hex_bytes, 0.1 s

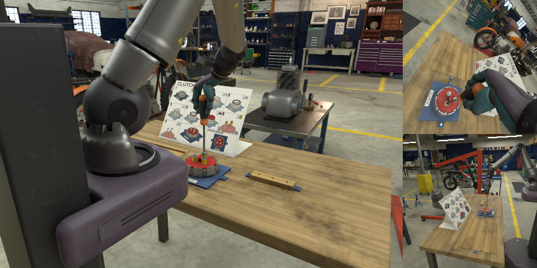R 8 249 915, -1 100 -1, -64 0 77, 22, tips 15 28 124, 24 66 125, 6 65 125, -10 41 57, -21 41 52. Base. Camera 489, 0 34 94, 100 0 0

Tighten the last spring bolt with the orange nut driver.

7F98008017FE809A10EBF800800800800800800800800800800800800800800800800800800
